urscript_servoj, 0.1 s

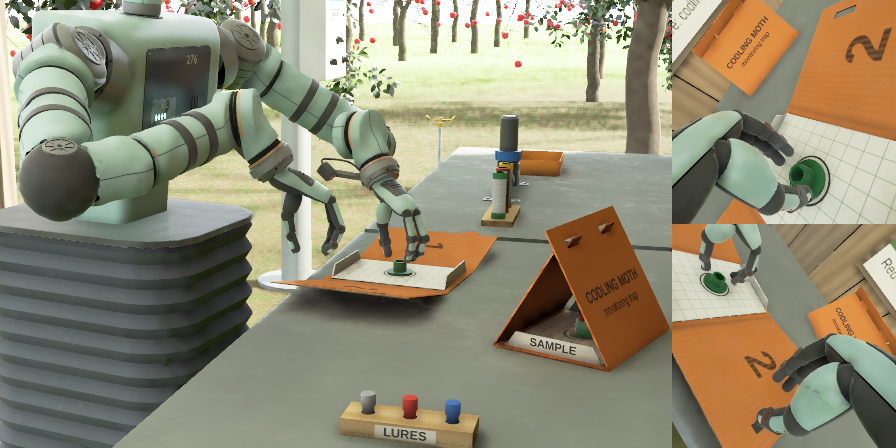R joints 45 59 -45 138 71 -95 83, 400 -141 87, 0 0 -100, 91 40 0, 29, tips 12 18 105, 18 59 106, 3 60 106. L joints 50 40 -53 119 58 -94 82, 455 60 37, 2 -2 -100, -93 38 -2, 33, tips 12 -17 104, 18 -63 106, 4 -62 105. Torso joints 256. Base. Camera 989 -1391 409, -39 90 -21, 91 40 0
servoj([0.7931, 1.0368, -0.7917, 2.4001, 1.2309, -1.6613, 1.4481]) # right
rq_move(164) # right
set_thumb([0.012, 0.018, 0.105]) # right
set_index([0.018, 0.059, 0.106]) # right
set_middle([0.003, 0.060, 0.106]) # right
servoj([0.8640, 0.6922, -0.9267, 2.0688, 1.0087, -1.6476, 1.4310]) # left
rq_move(152) # left
set_thumb([0.012, -0.017, 0.104]) # left
set_index([0.018, -0.063, 0.106]) # left
set_middle([0.004, -0.062, 0.105]) # left
set_torso([0.256])
set_base([0.000, 0.000, 0.0000])

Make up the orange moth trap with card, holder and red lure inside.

servoj([0.7744, 1.0745, -0.7625, 2.3698, 1.2205, -1.6293, 1.4331]) # right
set_thumb([0.012, 0.019, 0.105]) # right
set_index([0.018, 0.060, 0.106]) # right
servoj([0.8609, 0.7912, -0.8720, 2.1677, 1.1020, -1.6803, 1.4425]) # left
set_index([0.018, -0.062, 0.106]) # left
set_middle([0.004, -0.061, 0.105]) # left
